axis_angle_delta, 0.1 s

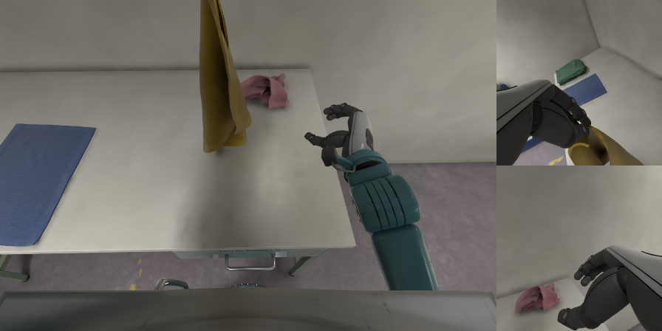R 451 -153 1060, 68 47 -56, 69 -66 28, 52, tips 15 13 125, 21 80 125, 4 80 126. L 529 65 1292, 25 3 -97, 9 -100 0, 0, tips 14 -43 123, 22 -52 124, 3 -56 126. Base. Head 0 57. Camera 115 0 1424, 54 0 -84, 0 -100 0

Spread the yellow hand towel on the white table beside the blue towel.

right position: 0.0 0.1 0.0; rotation: 0.56 0.70 -0.44 0.4; gripper: 5.2; thumb: 0.0 0.0 0.0; index: 0.0 0.0 0.0; middle: 0.0 0.0 0.0
left position: 0.0 0.0 0.0; rotation: -0.57 -0.10 0.82 0.1; thumb: 0.6 -2.6 -1.4; index: -0.3 1.7 -0.9; middle: 0.2 1.2 -0.6
base: 0.0 0.0 0.0
